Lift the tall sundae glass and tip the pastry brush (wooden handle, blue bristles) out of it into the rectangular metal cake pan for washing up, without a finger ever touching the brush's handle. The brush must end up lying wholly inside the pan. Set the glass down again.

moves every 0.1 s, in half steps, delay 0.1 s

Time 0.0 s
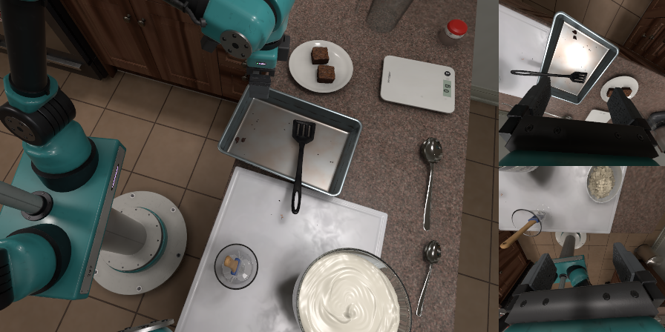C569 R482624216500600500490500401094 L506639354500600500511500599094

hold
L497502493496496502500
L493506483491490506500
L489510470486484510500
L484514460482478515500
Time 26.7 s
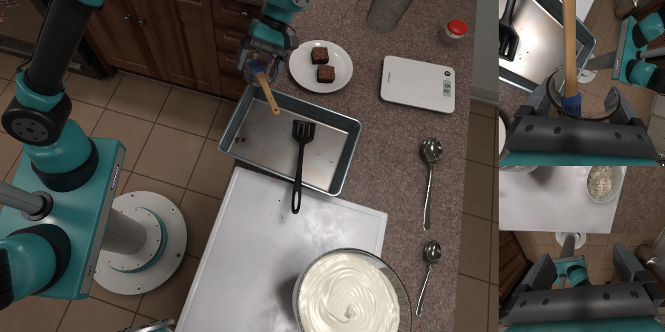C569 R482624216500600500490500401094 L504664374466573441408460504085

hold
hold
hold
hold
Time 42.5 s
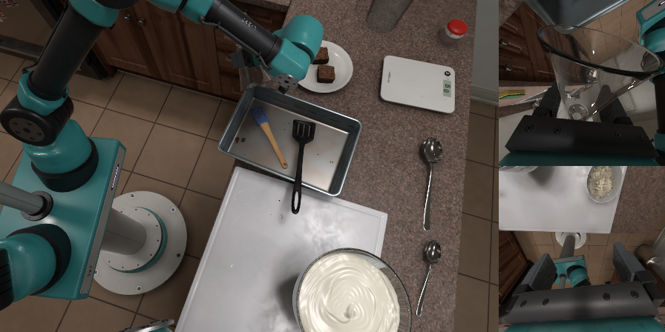C569 R482624216500600500490500401094 L496672392434568531430458441059

hold
hold
L500492486492498497500
L499486470481494492500
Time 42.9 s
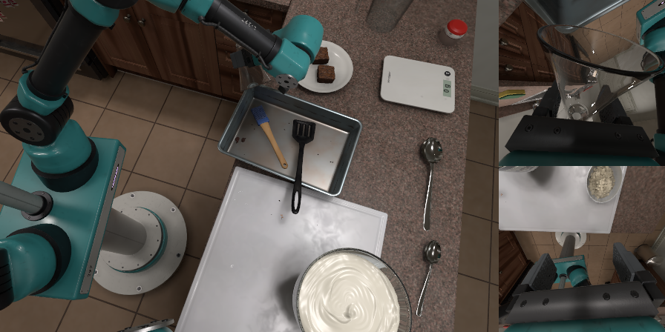C569 R482624216500600500490500401094 L496672391434568530431458442059

L499482456474492489500
L499482446469492485500
L500482434465490483500
L500484430465490483500
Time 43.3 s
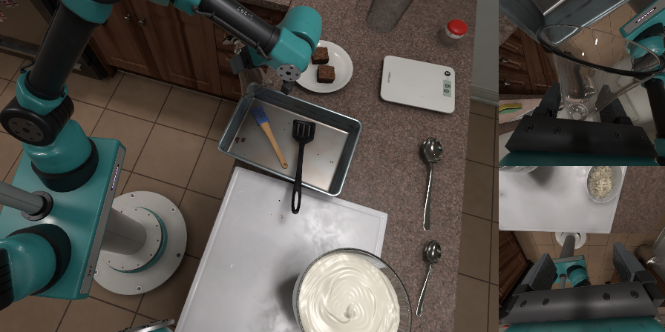C569 R482624216500600500490500401094 L495669383438577515430454446059

L499486424467490484500
L498488418468490483500
L499490414467490482500
L499492411467490482500
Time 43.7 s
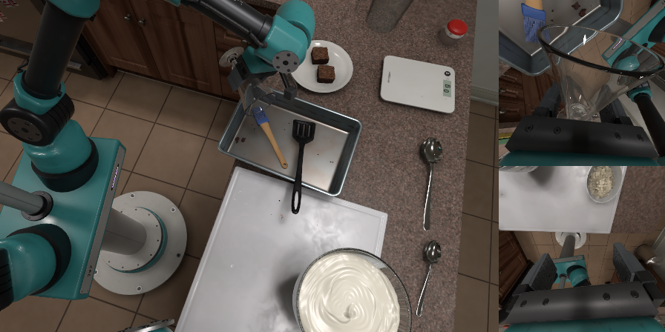C569 R482624216500600500490500401094 L495666364450586487426451454059

L500494410468490480500
L499496407468490480500
L499498407468490480500
L499498404469490478500
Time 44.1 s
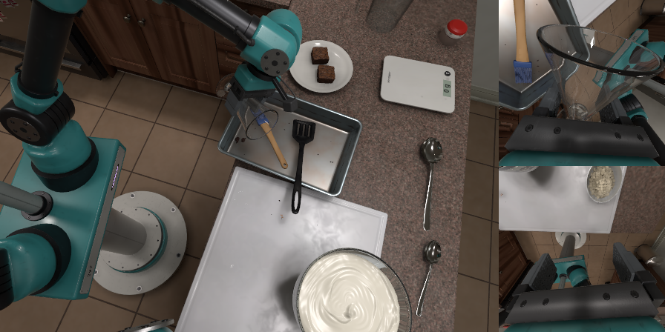C569 R482624216500600500490500401094 L495665344465586463422451460059

L500498405469490478500
L500500405469490478500
L499504407470490477500
L499504407470490477500
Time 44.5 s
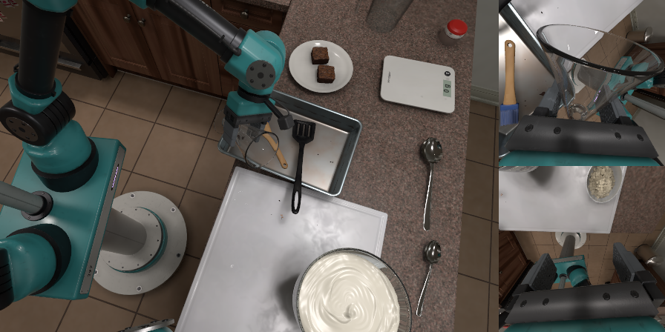C569 R482624216500600500490500401094 L495666323482580442417456465059

L500504410470490477500
L499504411471490475500
L499506414471490475500
L500508417471490475500
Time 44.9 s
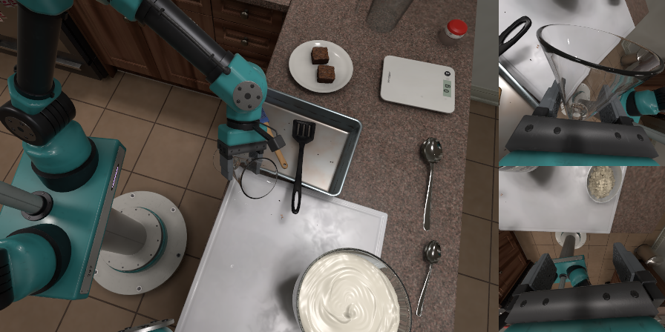C569 R482624216500600500490500401094 L495667305498569428413463468059

L502510421474490474500
L499510424474490474500
L500510427472490473500
L498510433473490472500
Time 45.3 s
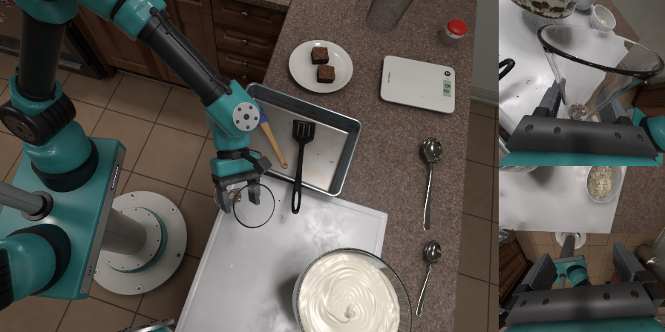C569 R482624216500600500490500401094 L495669285517549415409476467059

L500512437475490473500
L501514440475490473500
L501516440475490473500
L500518441476492471500
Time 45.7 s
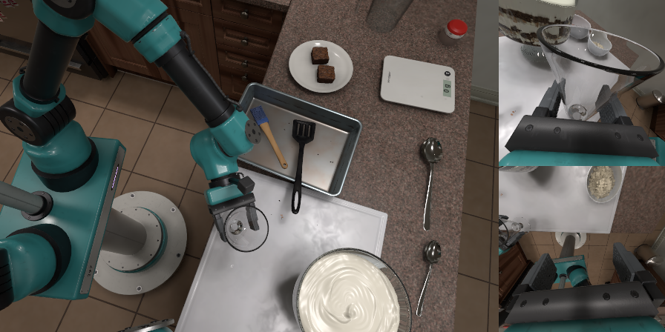C569 R482624216500600500490500401094 L495672272530531410407487464059

L501528440479492473500
L499540438483492479500
L498542450
L497540469
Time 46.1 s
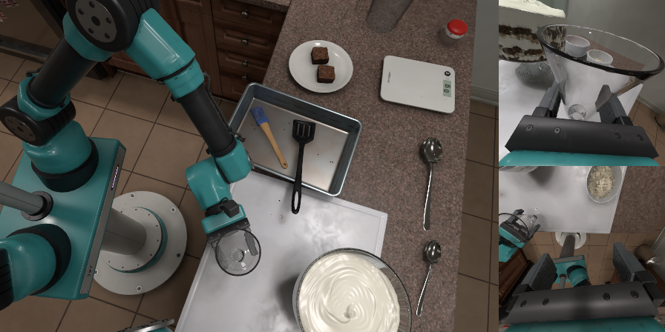C569 R482624216500600500490500401094 L495678259540510409408499460059

L498530486498500499500
L499522494
hold
hold
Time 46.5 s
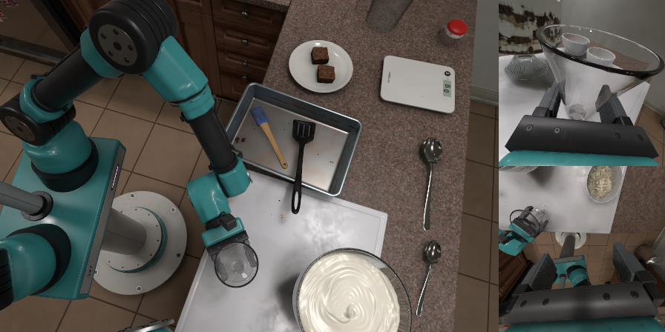C569 R482624216500600500490500401094 L495685255541508409409500459059

hold
hold
L500500500500500500534
hold
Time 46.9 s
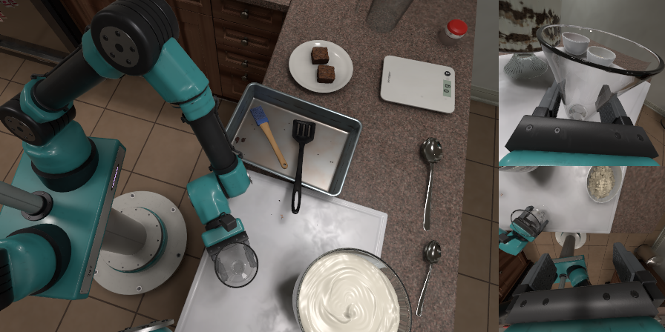C569 R482624216500600500490500401094 L495685254541508409409500459059

hold
hold
hold
hold
